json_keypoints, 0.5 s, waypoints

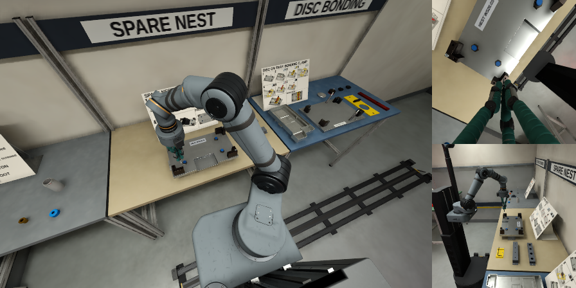R 450 197 176, -1 -1 -100, -15 -99 1, 8. Base. Head -17 52. Camera 13 148 785, 59 -18 -78, -29 -96 0
{"arm": {"points": [451.2, 197.5, 295.8, 452.5, 210.9, 175.7, 448.4, 182.8, 175.9]}, "base": [0.0, 0.0, 0.000], "head": [-0.291, 0.901]}

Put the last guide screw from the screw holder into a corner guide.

{"arm": {"points": [438.1, 238.4, 278.9, 436.6, 247.8, 158.9, 438.1, 227.8, 159.0]}}
